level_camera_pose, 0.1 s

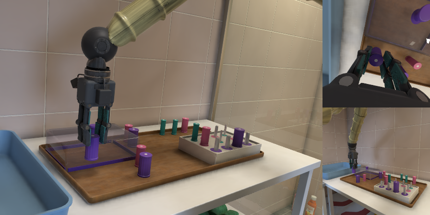R -150 255 747, -1 100 1, 78 0 63, 33. Camera 372, 2 21 98, 99 -11 0
R462564437499600501578500563033

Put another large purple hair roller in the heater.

R471555441499600501578500563024
